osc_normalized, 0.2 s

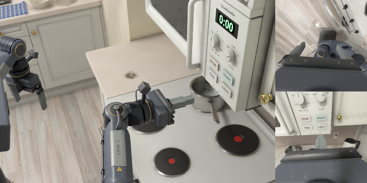R 405 -352 495, 72 -69 -7, -69 -72 2, 0. L 317 201 388, 0 0 -100, 0 -100 0, 110. Camera -319 -577 1141, 68 37 -63, 43 -90 -7

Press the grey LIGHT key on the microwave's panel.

[0.030, -0.039, 0.018, -0.043, -0.077, -0.034, 1.00, 0.000, 0.000, 0.000, 0.000, 0.000, 0.000, -1.00]
